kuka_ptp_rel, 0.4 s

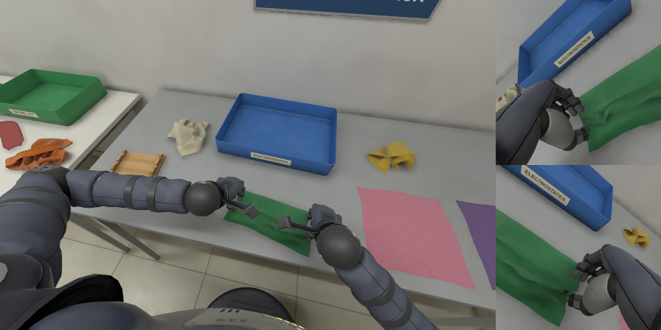R joints 3 27 -43 138 -9 -99 58, 363 -125 75, 1 4 -100, 98 -18 0, 26, tips 15 26 124, 21 68 126, 4 68 125, -12 68 121, -28 70 109. L joints 53 46 -88 131 18 -78 80, 404 100 75, -1 -4 -100, -98 18 0, 25, tips 15 -28 124, 21 -67 125, 4 -68 125, -12 -68 122, -28 -70 109. Torso joints 787. Base. Head 10 52. Camera 124 13 642, 61 11 -79, 17 -98 0

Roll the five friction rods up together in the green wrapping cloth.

R: PTP_REL {A1 -0.43, A2 -0.08, A3 1.47, A4 -3.78, A5 1.63, A6 6.15, A7 1.17}
R: GRIP(7.5)
R: SET_thumb({thumb_x 1.7, thumb_y 13.3, thumb_z -3.4})
R: SET_index({index_x 0.0, index_y -7.2, index_z -2.5})
R: SET_middle({middle_x 0.0, middle_y -3.7, middle_z -1.0})
R: SET_ring({ring_x 0.0, ring_y -5.9, ring_z 0.0})
R: SET_little({little_x -0.1, little_y -6.1, little_z 0.0})
L: PTP_REL {A1 -1.81, A2 -2.22, A3 0.56, A4 -4.28, A5 -0.96, A6 4.65, A7 0.91}
L: GRIP(17.0)
L: SET_thumb({thumb_x 0.1, thumb_y -3.7, thumb_z 0.7})
L: SET_index({index_x 0.0, index_y 3.6, index_z 0.0})
L: SET_middle({middle_x 0.0, middle_y 2.5, middle_z 0.2})
L: SET_ring({ring_x 0.0, ring_y 5.4, ring_z 0.0})
L: SET_little({little_x -0.2, little_y 5.9, little_z 0.0})
